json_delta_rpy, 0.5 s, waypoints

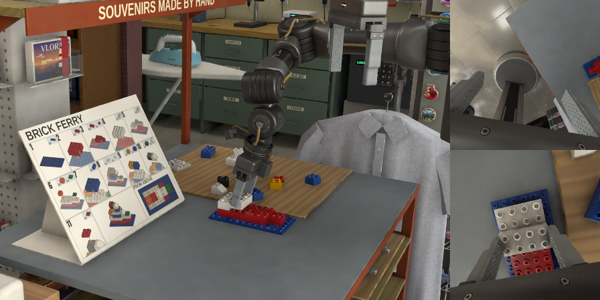R 480 -440 54, 19 -18 -97, -69 -72 0, 62. L 458 5 447, 0 0 -100, 0 -100 0, 110. Base. Camera 992 965 639, -30 -91 -30, -95 30 3

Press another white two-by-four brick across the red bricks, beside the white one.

{"right": {"position": {"x": 0.5, "y": 0.3, "z": -16.8}, "rotation": {"roll": 0.1, "pitch": -0.2, "yaw": -0.1}, "grip": 0.45}, "left": {"position": {"x": -0.1, "y": 0.1, "z": 0.0}}}
